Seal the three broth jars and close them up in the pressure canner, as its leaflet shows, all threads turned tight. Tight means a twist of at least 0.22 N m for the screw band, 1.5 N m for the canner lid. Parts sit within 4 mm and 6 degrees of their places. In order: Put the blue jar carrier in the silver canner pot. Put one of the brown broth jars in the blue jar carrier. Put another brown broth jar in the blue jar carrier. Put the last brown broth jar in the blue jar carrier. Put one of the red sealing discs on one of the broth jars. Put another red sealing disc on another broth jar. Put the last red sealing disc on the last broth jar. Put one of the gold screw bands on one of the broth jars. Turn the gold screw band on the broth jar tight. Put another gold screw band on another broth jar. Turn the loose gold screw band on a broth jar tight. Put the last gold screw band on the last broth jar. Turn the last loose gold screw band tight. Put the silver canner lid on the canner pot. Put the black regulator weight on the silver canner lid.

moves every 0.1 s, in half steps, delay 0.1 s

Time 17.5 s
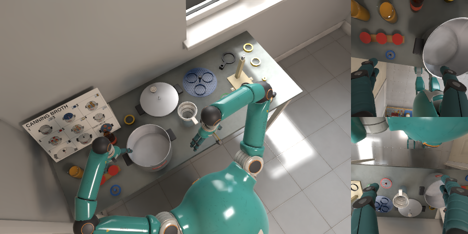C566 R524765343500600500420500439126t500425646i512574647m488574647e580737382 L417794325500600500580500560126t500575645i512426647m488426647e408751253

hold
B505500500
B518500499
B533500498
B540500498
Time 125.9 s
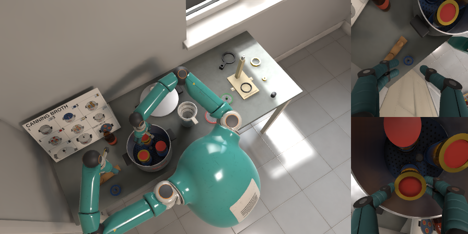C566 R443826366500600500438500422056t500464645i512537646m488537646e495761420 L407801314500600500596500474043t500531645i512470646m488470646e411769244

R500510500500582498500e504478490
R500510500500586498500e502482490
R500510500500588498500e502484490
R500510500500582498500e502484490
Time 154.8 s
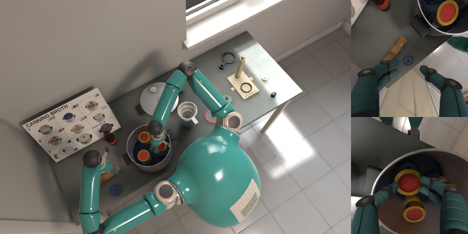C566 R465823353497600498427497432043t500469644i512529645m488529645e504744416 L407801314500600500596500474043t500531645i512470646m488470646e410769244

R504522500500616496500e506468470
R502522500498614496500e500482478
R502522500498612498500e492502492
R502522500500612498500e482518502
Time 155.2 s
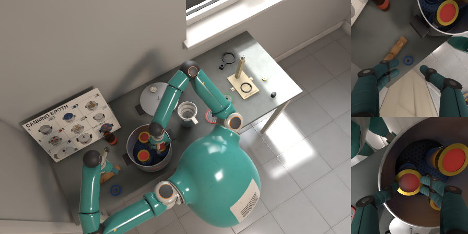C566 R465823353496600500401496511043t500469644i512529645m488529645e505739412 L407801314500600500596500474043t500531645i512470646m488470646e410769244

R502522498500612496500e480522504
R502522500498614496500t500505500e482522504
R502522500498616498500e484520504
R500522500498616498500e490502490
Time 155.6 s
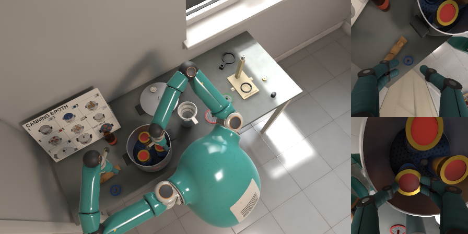C566 R466823353497600502441496581043t500470644i512529645m488529645e503741412 L407801314500600500596500474043t500531645i512470646m488470646e411768244

R500522500498614496500e498484478
R500512500498578496500
R500502500
R500494500498474500500t500505499m500496500e494524520
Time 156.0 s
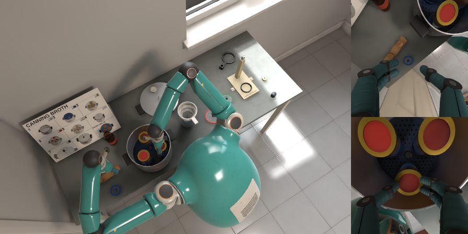C566 R466823353500600503503497600042t500470645i512530646m488529646e504738409 L407801314500600500596500474043t500531645i512470646m488470646e411768244

R500488500498428500500t500506499i500496500m500496500
R500490502500404500500t500497501i500502501m500502501
R500494500500400502500
R500500500500400500500
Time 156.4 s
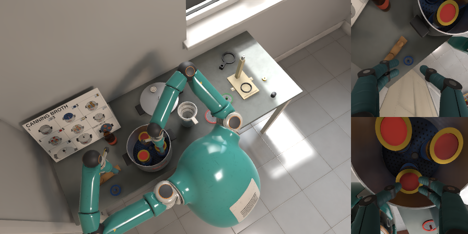C566 R466821353499600503451497587037t500473645i512527646m488527646e502746415 L407801314500600500596500474043t500531645i512470646m488470646e410769244

R500500500500400500500
R500500500500400500500
R500500500500400500500e492530516
R500500500500400500500
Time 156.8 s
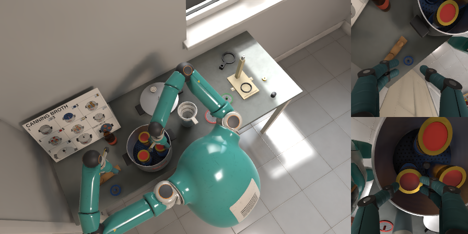C566 R466821353498600501405497530042t500470645i512529647m488529647e499753419 L407801314500600500596500474043t500531645i512470646m488470646e410769244

R500500500500398502500
R500502500500398500500e492530514
R500502500500400500500
R500502500500400500500
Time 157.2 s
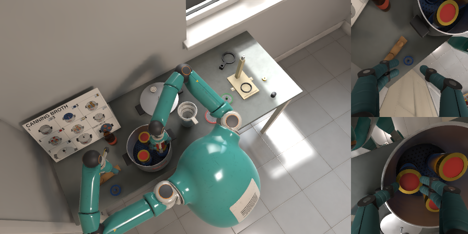C566 R466821353498600499410497456042t500470645i512529647m488529647e497760422 L407801314500600500596500474043t500531645i512470646m488470646e410769244

R500506498500402500500
R500510498500434500500
R500514500500474500500
R500518500500506500500e500500500
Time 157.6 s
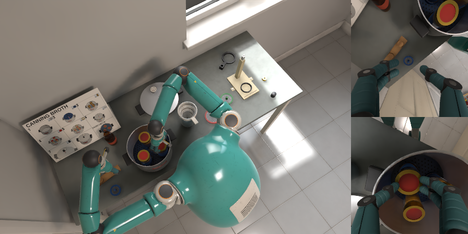C566 R466822353499600498447498415042t500470645i512529647m488529647e496765423 L407801314500600500596500474043t500531645i512470646m488470646e410769244

R500524500500528500500
R500526500498558500500t500499501
R500526500498584500500
R500524500498598500500m500501500e504486496
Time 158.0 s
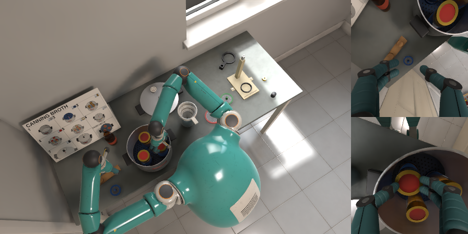C566 R466823353498600499431498427042t500470644i512529646m488529646e496763423 L407801314500600500596500474043t500531645i512470646m488470646e411768244

R500524500498600500500t500499502e506482496
R502524500498600500500e506480494
R502524500498602500500e506478492
R500526500498602500500t500498502
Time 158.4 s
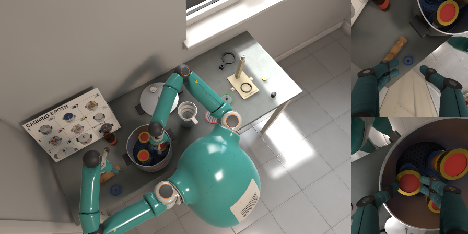C566 R466823353498600501400498500042t500471645i512530646m488530646e498756420 L407801314500600500596500474043t500531645i512470646m488470646e410769244

R500526500500600502500m500500501
R502526500500600500500t500497503
R502526502502598500500t500496503e504476486
R500526502502568500500m500499501e502480486
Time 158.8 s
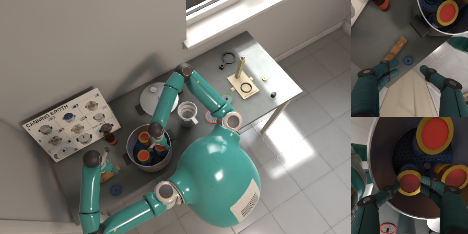C566 R466823353498600501420498560042t500472645i512531646m488531646e499752419 L407801314500600500596500474043t500531645i512470646m488470646e410769244

R500526502502530500500t500495502i500498501e496496492
Ri500499501
Rm500499501
hold
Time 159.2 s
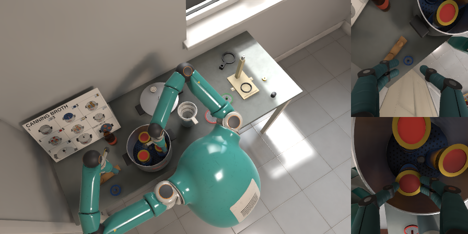C566 R465823353498600502442497581043t500470646i512529646m488530646e500749417 L407801314500600500596500474043t500531645i512470646m488470646e411768244

R504528500500510498500t500497500
R502534500498522498500
R502536502498536496500
R502534502498546496500m500499502
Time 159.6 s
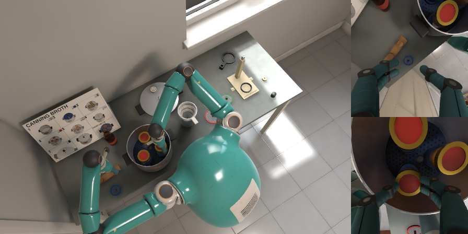C566 R465823353497600502450497587043t500469645i512529646m488530646e500748416 L407801314500600500596500474043t500531645i512470646m488470646e411768244

R502534500498550496500i500501501
R500534500498552496500
R500534500498552496500i500501502
R502534502498550496500i500502502e496496492
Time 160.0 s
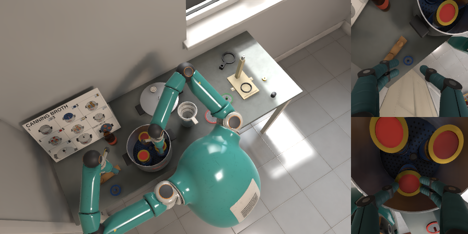C566 R465824353498600503479496598043t500469645i512528646m488529646e501746415 L407801314500600500596500474043t500531645i512470646m488470646e411768244

R502534502496536496500m500500503
hold
Ri500503502
R504534502t500499501m500501503
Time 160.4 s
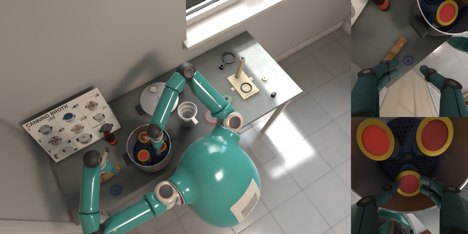C566 R465823353499600503502497600043t500468645i512528646m488529646e501744413 L407801314500600500596500474043t500531645i512470646m488470646e411768244

Ri500504502
R504534502496504498500
Ri500504502
Rt500496501i500507502m500503503 Lt500503500i500497500m500497500
R504518504494504498500t500486500i500517501m500514502 L502502516500488500500t500512500i500489500m500489500
R504496504492504498500t500475499i500529500m500525501 L506502536500474500500t500519500i500481500m500481500
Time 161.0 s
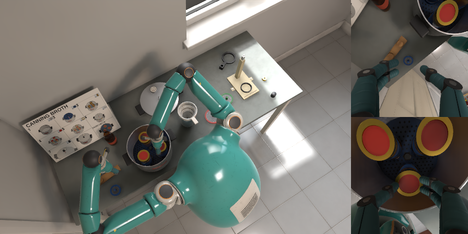C566 R465823353499600504503496600043t500469646i512529646m488530646e501744413 L407801314500600500597500475046t500532645i512469646m488469646e411768244

R502458506t500473498i500532498m500529500 L510500564500456498500
R498416506t500489499i500517498m500518498 L516500588500438498500t500510500
R498412518498500500500t500501500i500500499m500502499 L522502606500426500500
R500432540500496500500i500492501m500494500 L524504614500418500500
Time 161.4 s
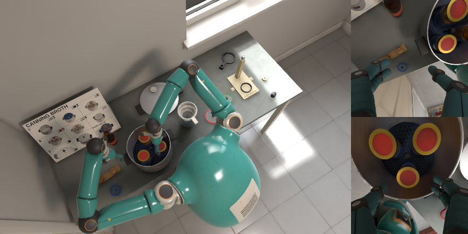C566 R465811354500600500504500600095t500444645i512558646m488556647e505741415 L410801329500600500599500512080t500549645i512452646m488452646e404769257

R500464574500492500500i500492501m500493500e546502544 L526504618500414500500e482486618
R498492602500486500500e552520562 L526502620500412500500e496476612
R502510618500480500500t500501500e554534570 L526502620502412500500e510466608
R506514624500478500500e560540570 L524502620502414500500e518470606
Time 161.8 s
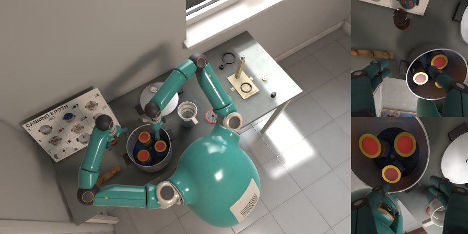C566 R465806375500600500493500600083t500449645i512549647m488549647e518744428 L416802358500600500566500575082t500550645i512451646m488451646e400764289

R510516628500480500500e564540564 L524504618500414500500e524480608
R516518628502480500500e568540556 L526508616500414500500
R520516626502478500500e570536546 L526514616502414500500
R526516624502478500500e570536540 L524520616502412500500
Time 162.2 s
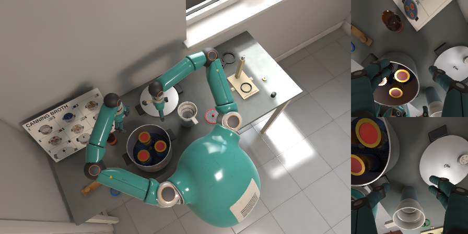C566 R468809399500600500479500598082t500450645i512549647m488549647e529751438 L421803381500600499516501599082t500550645i512451646m488451646e405761307

R532514622502480500500e572534534 L524530614500412500500
R536516622502480500500e570530526 L524542610500416500500
R542516620502478498500e570528520 L520560600502442500500
R548516618500478498500e568524514 L518574590502472502500
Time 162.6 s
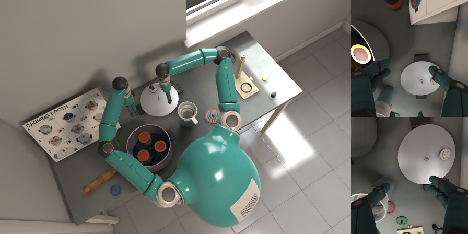C566 R475812426500600500464500593082t500450645i512549647m488549647e545758446 L426810405501600499455501589082t500550645i512451646m488451646e416762330

R550524610500478500500 L512590568
R548540600502480500500 L508596546
R538564578502486500500 L502586524
R526584552502492500500 L502562510502500498500
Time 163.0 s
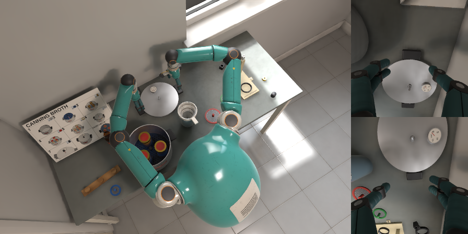C566 R486821451500600499450501587082t500450645i512549647m488549647e561766449 L428831419500600500449500586082t500550645i512451646m488451646e425774345

R514582528 L500534502
R506566510
R502538500 L500502498
hold
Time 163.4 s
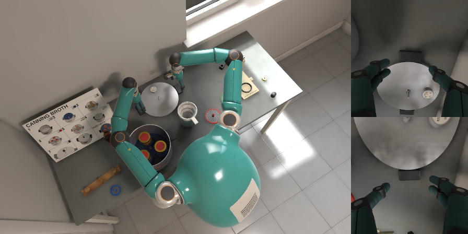C566 R488835454500600500449500586082t500450645i512549647m488549647e563771450 L428835419500600500449500586082t500550645i512451646m488451646e424777345

R500502500
hold
R500500500
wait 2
R498516500 L494518500
R498534500 L488540500
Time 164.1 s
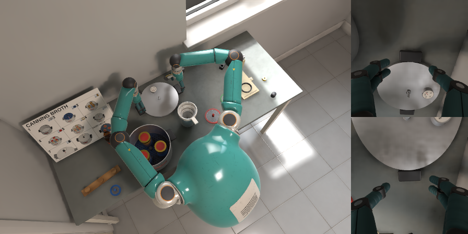C566 R488835454500600500449500586082t500450645i512549647m488549647e562771450 L428835419500600500449500586082t500550645i512451646m488451646e423777344

R500550500e494506502 L488556500
R500554500 L490560500500502500500
R500544498 L496552500
R500534500 L498538500
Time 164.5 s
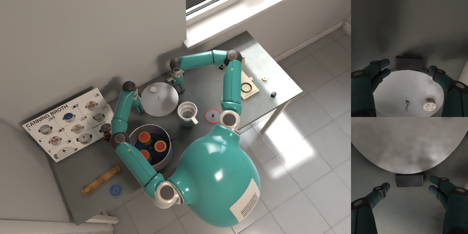C566 R488845454500600500449500586082t500450645i512549647m488549647e561772451 L426846419500600500449500586082t500550645i512451646m488451646e422783345

R500518500 L500520500
R500506500
hold
hold
